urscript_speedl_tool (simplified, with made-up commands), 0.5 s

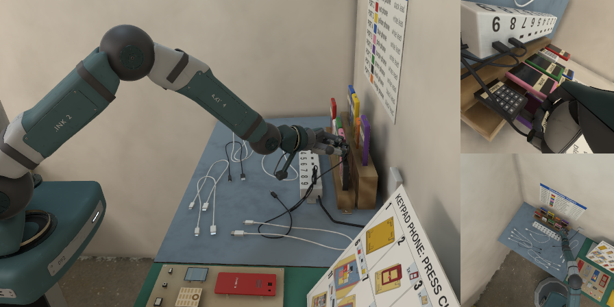R 254 456 829, 92 30 -26, 26 6 96, 0, tips 17 39 105, 19 53 108, 7 44 64. Base. Camera 606, -5 46 89, 99 11 0

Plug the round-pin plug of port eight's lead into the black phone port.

speedl(in_tool([-0.021, 0.004, -0.007, 0.00, 0.00, 0.00]), a=5)
rq_move(241)
set_thumb([-0.004, -0.048, 0.024])
set_index([-0.010, 0.056, 0.025])
set_middle([-0.002, -0.002, 0.021])
set_base([0.000, 0.000, -0.002])
